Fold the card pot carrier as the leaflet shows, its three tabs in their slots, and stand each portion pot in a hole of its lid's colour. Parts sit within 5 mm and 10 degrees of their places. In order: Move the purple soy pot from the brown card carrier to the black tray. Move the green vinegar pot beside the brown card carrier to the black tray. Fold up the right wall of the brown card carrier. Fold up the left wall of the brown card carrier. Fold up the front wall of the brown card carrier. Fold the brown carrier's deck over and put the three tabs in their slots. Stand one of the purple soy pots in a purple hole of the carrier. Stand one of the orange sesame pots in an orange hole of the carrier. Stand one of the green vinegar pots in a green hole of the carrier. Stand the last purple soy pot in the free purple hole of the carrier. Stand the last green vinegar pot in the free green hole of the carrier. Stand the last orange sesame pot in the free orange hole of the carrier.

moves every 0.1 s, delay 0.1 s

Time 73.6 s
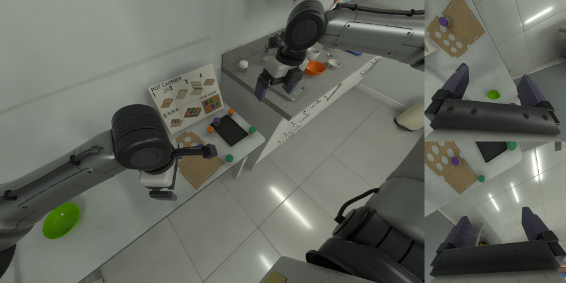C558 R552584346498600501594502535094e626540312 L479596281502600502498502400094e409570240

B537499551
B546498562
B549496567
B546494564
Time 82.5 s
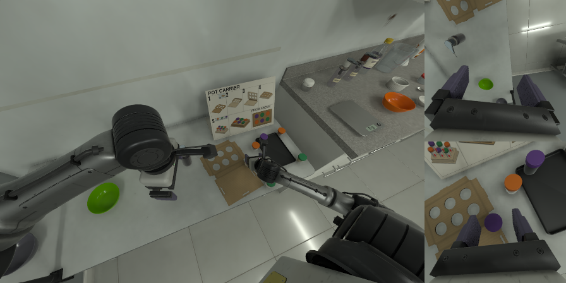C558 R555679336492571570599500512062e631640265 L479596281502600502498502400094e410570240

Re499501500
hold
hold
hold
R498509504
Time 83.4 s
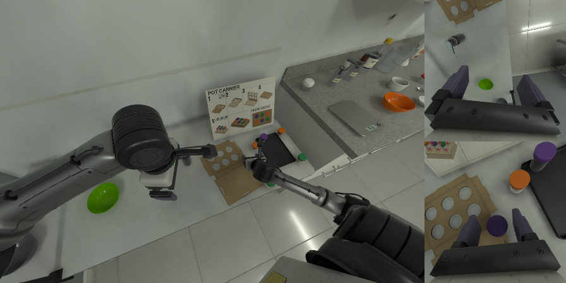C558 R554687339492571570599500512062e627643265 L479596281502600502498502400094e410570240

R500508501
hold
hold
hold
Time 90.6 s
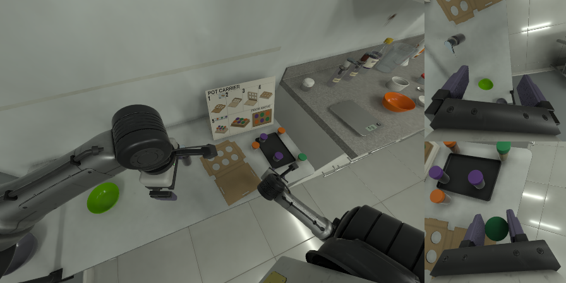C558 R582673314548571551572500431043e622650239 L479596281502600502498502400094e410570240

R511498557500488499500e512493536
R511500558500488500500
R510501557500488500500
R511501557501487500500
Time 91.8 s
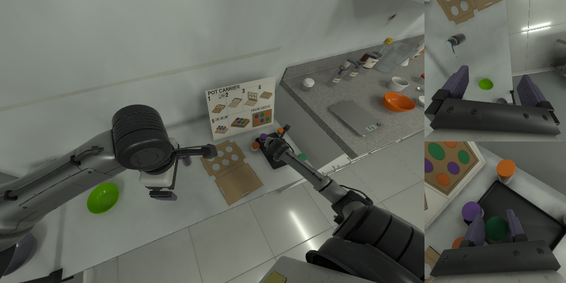C558 R591686364527571565592500462043e626643268 L479596281502600502498502400094e410570240

R500508499500500500506
hold
hold
hold
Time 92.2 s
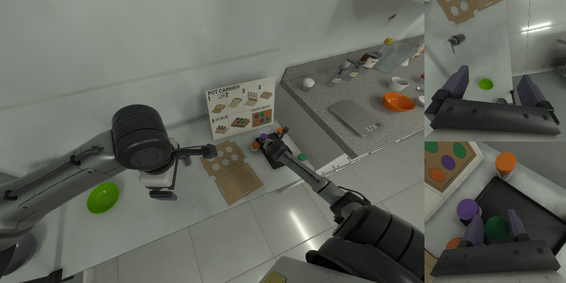C558 R591688364527571565592500462049e626643268 L479596281502600502498502400094e410570240

hold
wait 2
R500487500e500500499 L504511504499497497460e499497499
R497476499501499500540e507493502 L508524509498495493460e500504500
R484476495502496500540e506495502 L512536515497492489460
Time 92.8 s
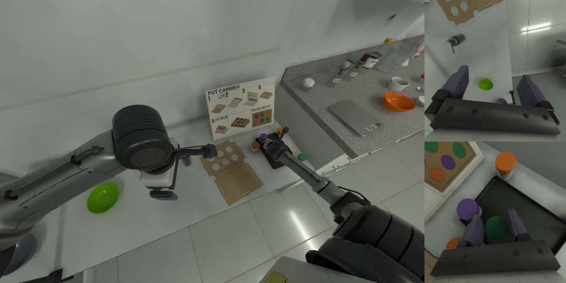C558 R591685364527571565592500462049e627643268 L480598282504600501501501400094e410570240

R469485489504492499540e499501499 L516543517496490486500
R455496484506489498540e491510494 L517546518495489485468
R449504481507487498539e487512493 L516547518496488485500
R447508482506485499500e485513494 L517547519496488485500
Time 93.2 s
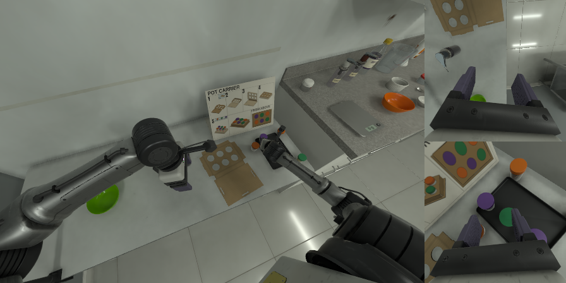C558 R577680359520566572596500473068e624645266 L486616289523597497514493401062e413586241

R447508483505484499500e485511496 L518547520496488485500
R447508484503482499500e487509500 L518547521496488485500
R446509483502480499500e489507504 L517547520496488485500
R445510484500478500500e490504509 L517546520496488484500
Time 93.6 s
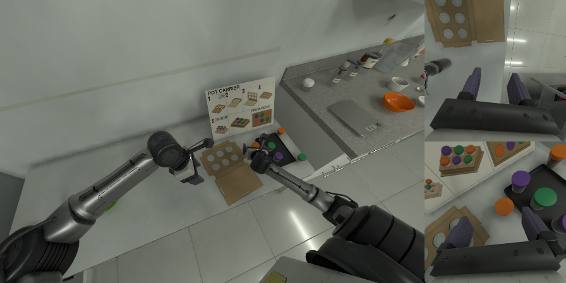C558 R556683352503561579600500496094e619649266 L493635298544590497528483406052e418604240

R445511485499476500500e491502514 L517546520496488484500
R445511486498474500500e491500518 L517546521496488485500
R447511486497474500500e490499521 L517546521496488485500
R456508488497479500500 L516545521496489485500
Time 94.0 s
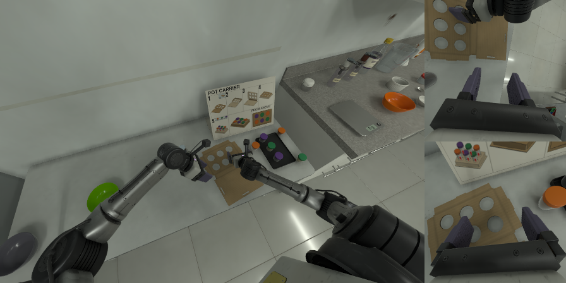C558 R533688345477562575595499530094e614650272 L500654306562578500538469413052e427619238

R467506491497484500500 L515544520497489486500
R483504495498491500500 L513536517498491489500
L511527512498493491500
R500501500 L506514507499496495500
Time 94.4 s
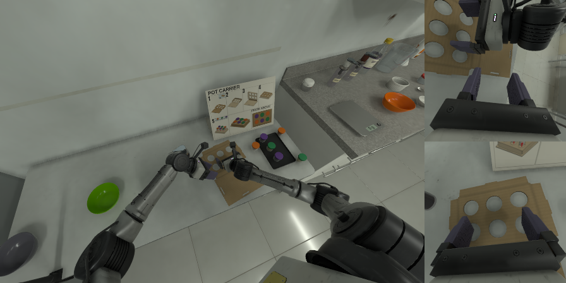C558 R521690342464564567588500548094e612649277 L506670313575566506543458420052e438630237

L502506502
R499500500 L499500501
hold
hold
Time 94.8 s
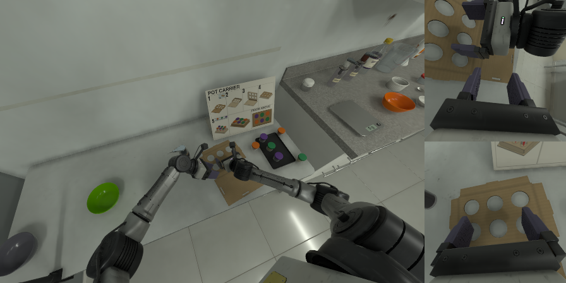C558 R521690342463564567588500548094e612649277 L507672314577564507543456421052e440631236

hold
R499507499
R499515499
R499517499
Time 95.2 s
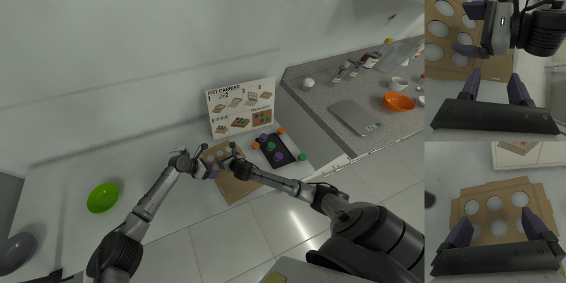C558 R521692342464564567588500548094e611650276 L507672314577564507544456421052e440631236

R499514499500500500476
R500508500 L500500500
R500504500
hold
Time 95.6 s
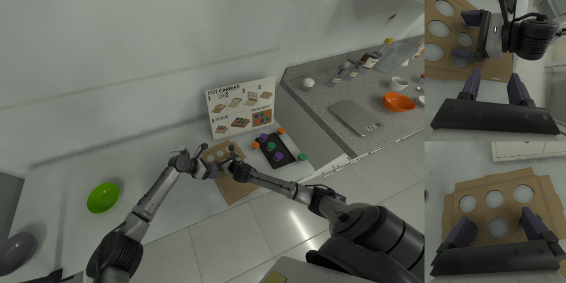C558 R521696341464564567588500548094e610651275 L507672314577564507544456421052e439631236

hold
hold
hold
hold
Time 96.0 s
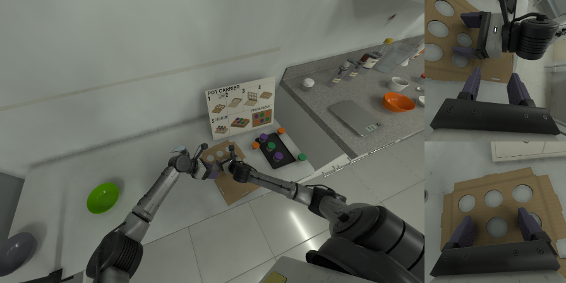C558 R521696341464564567588500548081e610651275 L507672314577564507544456421052e439631236

R499499500
R500497498500498500500
R500496492500493500500
R502498486500487500500
R503499482500483500500
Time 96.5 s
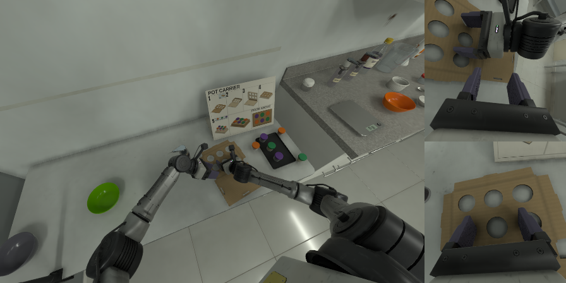C558 R521695339459564565585500553081e614648277 L507672314577564507544456421052e440631236

R503499481500481500500e522480512
R502499480500481500500
R501498480500481500500
R502499481499481500500
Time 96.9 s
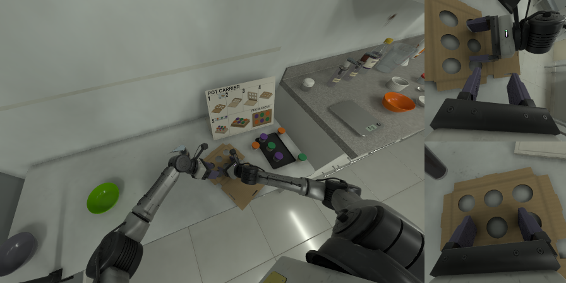C558 R522695331444564553568499573081e622640282 L507672314577564507544456421052e439631236

R502499481499481500500
R502499481500481500500
R502499480500481500500
R503499481500481500500
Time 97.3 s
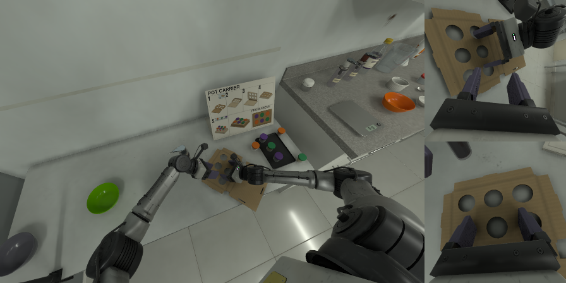C558 R523694323432564536546500589081e627630291 L507672314577564507544456421052e439631236

R503499481500481500500
R503499481500481500500
R503499481499481500500
R503499481499481500500
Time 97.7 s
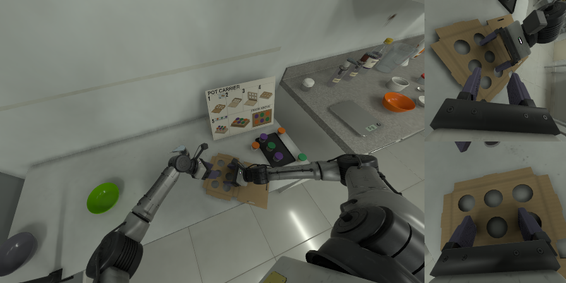C558 R524694315425564517521499598081e627620301 L507672314577564507544456421052e439631236

R504499481500481500500
R504499480500481500500
R504499480500481500500 L500501500
R504499480500481500500 L500508500
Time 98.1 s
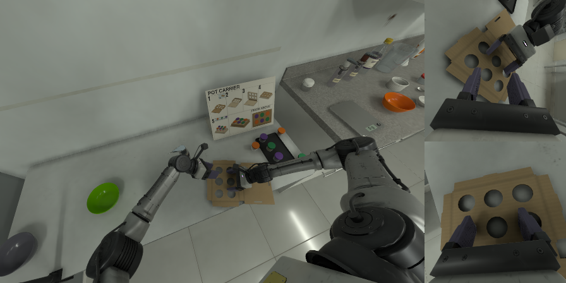C558 R526694307423564496495500600081e623611311 L507672314577564507544456421052e440631236

R505499480500481500500 L501516501
R505499479500480499500 L502521501
R505499479499480499500e476482523 L502522501
R505499481499482499500e479486518 L500521500
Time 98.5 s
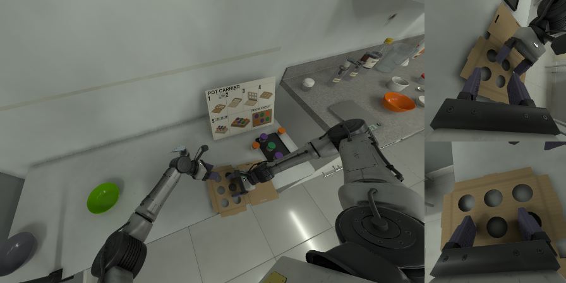C558 R528693299427564476468499595081e614602321 L507679315577563507543456421052e444633237

R504500482500484500500e482490514 L500518500
R502499489500490500500e488493509 L501512500
Re495498503
hold
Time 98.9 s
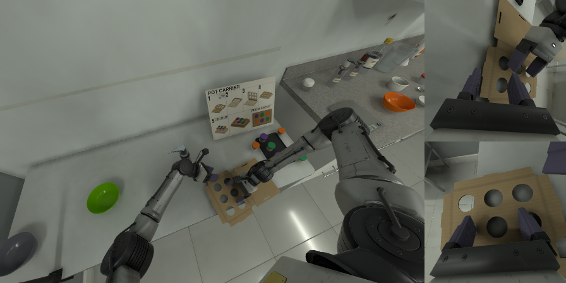C558 R529693293433564463451500587081e610600325 L507685315577563507543456421052e447634237

hold
L500507499
L501514499
L502518498
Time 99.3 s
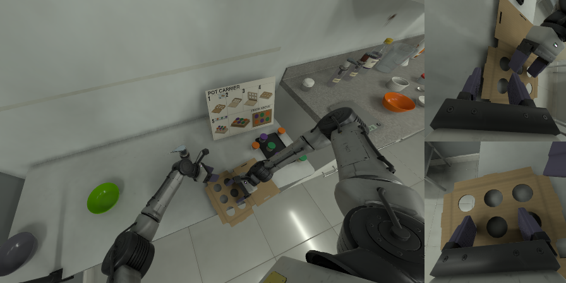C558 R529693293433564463451500587081e610600325 L507687315577564507543456421052e448635237

L503515496
L505511489
R500501499 L508506483e491507489
R500505499 L507502486
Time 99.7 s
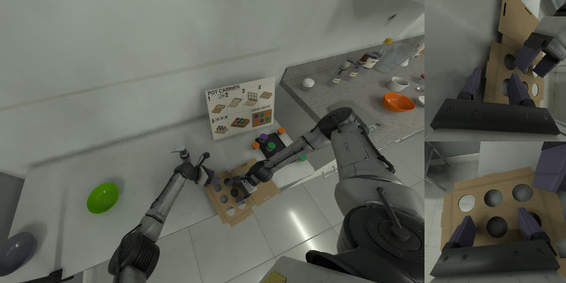C558 R529693294433564463451500587081e610600324 L509693312577564507544456421052e448638234

R500509500 L504500493
R499511503 L504497496
R499510503 L505496495
R499508503 L506495493503500501500
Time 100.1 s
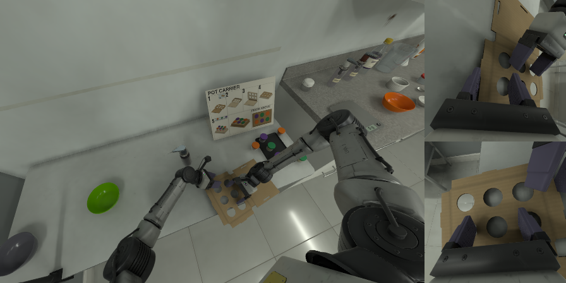C558 R530696292433564461450501587081e609602324 L510693309576564508544457421054e446638232

L507495490506501503500
R499506503 L509496486510501506500
L511497484513501507500
L512503482515501508500
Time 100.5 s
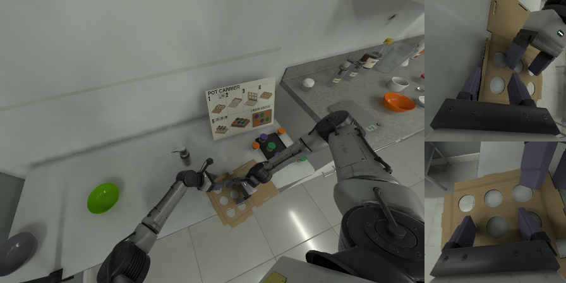C558 R530696292433564461450501587081e609603324 L512691306572568516547469417054e441640228

L512508482515501508500
L511515484515501508500
L510520487513501507500e501509488
L507517491507501504500
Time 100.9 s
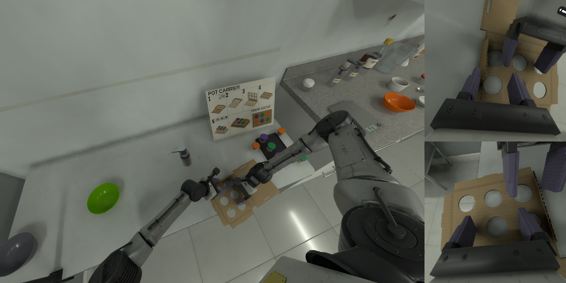C558 R530696293434564461450501586081e609603324 L515694301563571532549496413053e438643222

hold
hold
hold
hold
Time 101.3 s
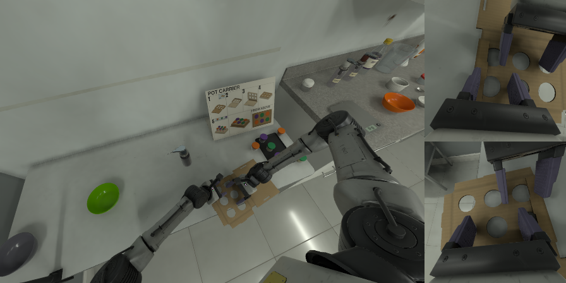C558 R530696292434564461450501586081e609603324 L516696300561570536549502413053e438643221

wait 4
R499505503501502499514
hold
L500506497
L499498498
R499505503501502499504 L498488500
R498505503501502499497 L498481503
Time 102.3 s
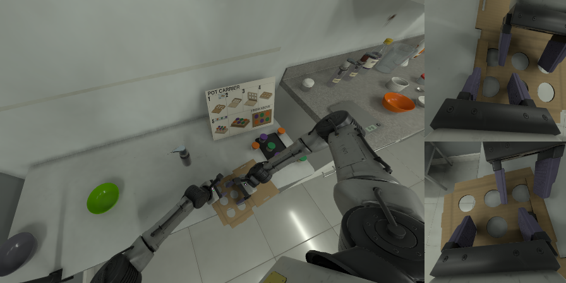C558 R530696292433564461450500586090e609603324 L516695300562571535549501413052e437642222

L497480505
L498487504
hold
hold
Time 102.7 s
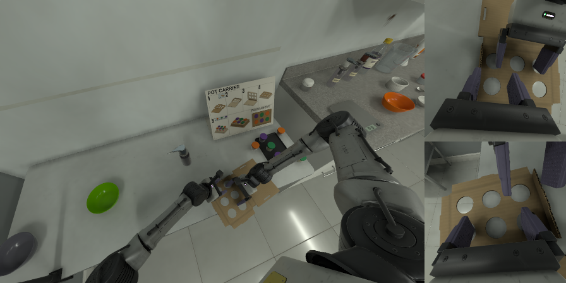C558 R529696293433564462450500587083e609603324 L515688301562571534549500413052e436641223

R499505502500501499487
hold
hold
hold
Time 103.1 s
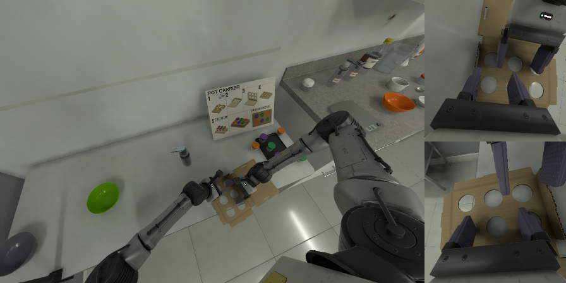C558 R529696293433564462451500587081e609603324 L515688301562571534548500413052e436641223

hold
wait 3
R499501501 L488499492504501502500e486498492
R498497502 L477497483508503505500e474497481
R488495506500503500500 L468496473512504507500e467498470
